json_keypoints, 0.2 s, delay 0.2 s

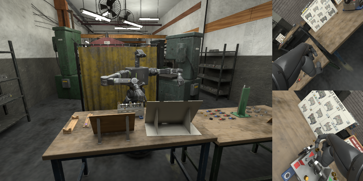R 475 -260 142, 0 0 -100, 100 0 0, 0, tips 9 37 107, 26 55 109, 6 44 70, -10 42 61, -22 41 56. L 413 360 204, 5 -5 -100, -77 63 -7, 12, tips 17 -28 107, 18 -66 108, 6 -43 74, -10 -40 66, -22 -39 60. Base. Camera 1452 -964 590, -81 53 -26, 55 84 -1
{"right": {"points": [474.7, -260.3, 262.2, 464.7, -260.1, 142.2, 484.7, -260.1, 142.2], "thumb": [9.2, 36.9, 106.6], "index": [26.3, 54.6, 108.5], "middle": [6.4, 44.4, 69.7], "ring": [-9.9, 42.3, 61.4], "little": [-22.1, 40.6, 56.1]}, "left": {"points": [407.1, 365.5, 323.5, 400.6, 370.1, 202.7, 425.3, 349.8, 204.8], "thumb": [17.4, -27.6, 106.7], "index": [17.6, -65.9, 108.2], "middle": [6.3, -43.4, 74.0], "ring": [-9.7, -40.0, 66.4], "little": [-21.7, -38.8, 59.8]}, "base": [0.0, 0.0, 0.000]}

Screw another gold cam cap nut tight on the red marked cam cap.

{"right": {"points": [474.9, -259.9, 261.2, 464.6, -259.8, 141.3, 484.6, -259.8, 141.2], "thumb": [18.5, 41.7, 102.7], "index": [21.7, 49.4, 105.3], "middle": [6.4, 44.4, 68.9], "ring": [-9.9, 42.3, 61.5], "little": [-21.7, 40.6, 55.8]}, "left": {"points": [407.4, 365.8, 323.3, 400.6, 370.4, 202.5, 425.5, 349.9, 204.7], "thumb": [17.3, -27.6, 106.7], "index": [17.9, -66.1, 108.0], "middle": [6.3, -44.0, 73.5], "little": [-21.6, -38.7, 59.8]}}
